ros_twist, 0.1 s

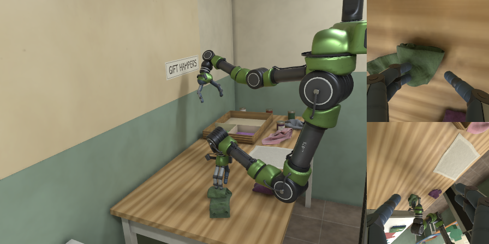R 714 -335 1133, -42 22 -88, -76 -61 21, 100, tips 0 -59 146, 12 57 147, -12 58 147. L 497 71 829, 1 19 -98, -1 -98 -19, 59, tips 0 39 146, 12 -37 147, -12 -38 146. Base. Camera 20 1164 1500, 49 -82 -29, -87 -49 -8

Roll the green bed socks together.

right_twist: {linear: {x: 0.000, y: 0.000, z: 0.000}, angular: {x: 0.00, y: 0.00, z: 0.00}}
right_gripper: {position: 0.100}
right_thumb: {thumb_x: 0.000, thumb_y: 0.000, thumb_z: 0.000}
right_index: {index_x: 0.000, index_y: 0.000, index_z: 0.000}
right_middle: {middle_x: 0.000, middle_y: 0.000, middle_z: 0.000}
left_twist: {linear: {x: -0.003, y: -0.002, z: -0.050}, angular: {x: 0.00, y: 0.00, z: 0.00}}
left_gripper: {position: 0.059}
left_thumb: {thumb_x: 0.000, thumb_y: 0.000, thumb_z: 0.000}
left_index: {index_x: 0.000, index_y: 0.000, index_z: 0.000}
left_middle: {middle_x: 0.000, middle_y: 0.000, middle_z: 0.000}
cmd_vel: {linear: {x: 0.000, y: 0.000}, angular: {z: 0.00}}
